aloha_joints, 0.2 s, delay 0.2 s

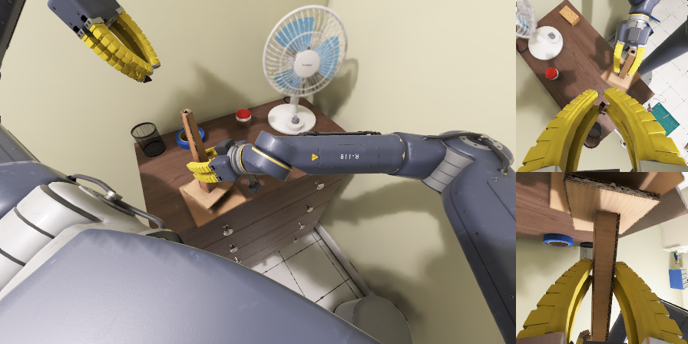R joints 81 -4 -94 117 -147 47 -142, 306 336 134, -7 85 -52, -99 -2 10, 29. L joints 11 85 31 117 -101 130 -74, 350 456 333, 19 -47 -86, -93 -38 0, 7. Camera 86 37 528, 54 30 -78, 48 -87 0
[0.197, 1.491, 0.548, 2.047, -1.771, 2.266, -1.288, 0.07, 1.422, -0.065, -1.638, 2.050, -2.572, 0.828, -2.483, 0.27]

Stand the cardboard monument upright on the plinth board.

[0.197, 1.491, 0.548, 2.047, -1.772, 2.267, -1.289, 0.06, 1.420, -0.065, -1.640, 2.049, -2.574, 0.827, -2.483, 0.41]
